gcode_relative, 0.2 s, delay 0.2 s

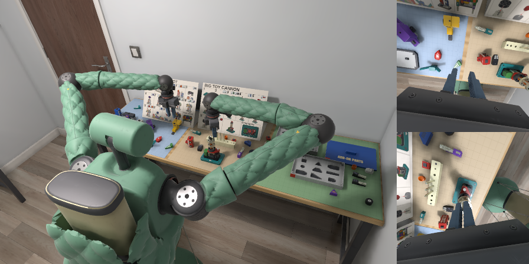R 572 -161 174, -1 0 -100, -91 -42 1, 5. L 637 122 212, 0 0 -100, -16 -99 0, 27. Camera -435 -554 1058, 71 34 -62, 36 -93 -10

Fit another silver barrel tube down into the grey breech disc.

T1 G91 G1 X0.1 Y-0.3 Z-5.1 A0.0 B0.0 C0.0 S0.0
